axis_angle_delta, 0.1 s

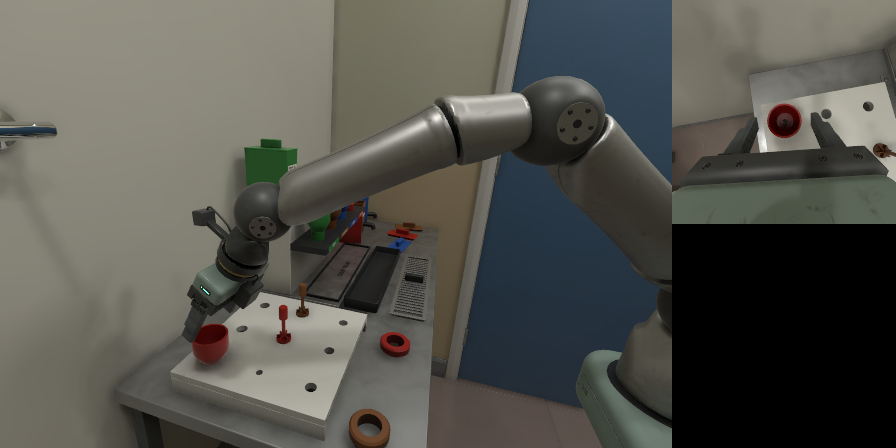R 756 180 124, 49 -5 -87, -10 -100 0, 75. Base. Camera 438 548 437, 28 -91 -31, -95 -31 3

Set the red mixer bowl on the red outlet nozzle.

position: 0.1 0.0 -1.2
base: 0.0 0.0 0.0
